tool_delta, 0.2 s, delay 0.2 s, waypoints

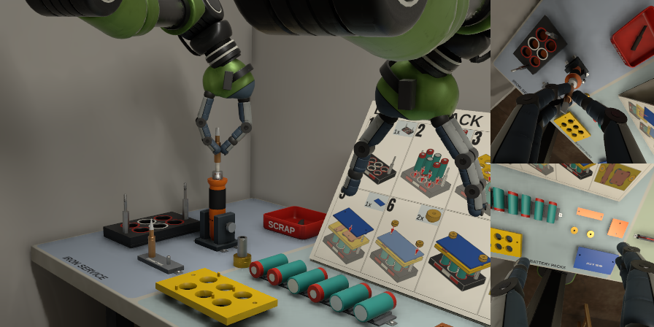R 194 176 724, 2 100 4, 87 0 -50, 126, tips 0 -75 146, 12 74 147, -12 74 147. L -41 194 1130, -12 99 -3, 99 12 -2, 0, tips 0 8 145, 12 -10 146, -12 -6 146. Base. Camera 1178, 0 20 98, 100 -1 0

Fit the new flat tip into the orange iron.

R500499500 L501501506500500500501t500499500i500501500m500499500 B500500500
